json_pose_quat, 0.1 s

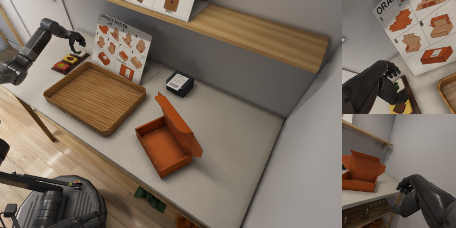R 457 -199 203, 43 45 -78, 86 6 50, 42, tips 15 19 124, 21 75 125, 4 76 125, -12 76 122, -27 78 109. L 157 802 102, 2 1 -100, -49 -87 -2, 61, tips 15 -9 124, 21 -85 125, 4 -85 125, -13 -86 121, -27 -88 109. Base. Camera 678 -361 894, 3 62 -78, 100 -4 1
{"right": {"position": [0.457, -0.199, 0.203], "rotation": [0.022, 0.604, 0.726, 0.327], "gripper": 0.042, "thumb": [0.015, 0.019, 0.124], "index": [0.021, 0.075, 0.125], "middle": [0.004, 0.076, 0.125], "ring": [-0.012, 0.076, 0.122], "little": [-0.027, 0.078, 0.109]}, "left": {"position": [0.157, 0.802, 0.102], "rotation": [0.009, -0.968, 0.251, -0.006], "gripper": 0.061, "thumb": [0.015, -0.009, 0.124], "index": [0.021, -0.085, 0.125], "middle": [0.004, -0.085, 0.125], "ring": [-0.013, -0.086, 0.121], "little": [-0.027, -0.088, 0.109]}, "base": [0.000, 0.000, 0.000]}

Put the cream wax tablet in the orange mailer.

{"right": {"position": [0.457, -0.198, 0.203], "thumb": [0.015, 0.019, 0.125]}, "left": {"position": [0.131, 0.838, 0.093], "rotation": [0.005, -0.971, 0.241, -0.001], "middle": [0.004, -0.084, 0.125], "little": [-0.027, -0.087, 0.109]}}
